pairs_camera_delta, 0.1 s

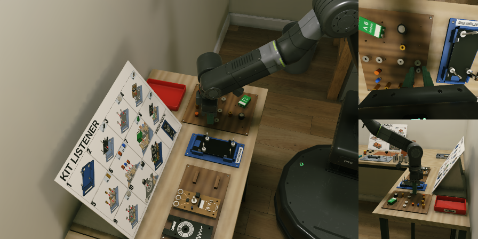R 106 -7 1243, 8 62 78, -14 78 -61, 20. Camera 995, -8 -62 -78

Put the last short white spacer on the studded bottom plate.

position x=+1 y=+6 z=+7
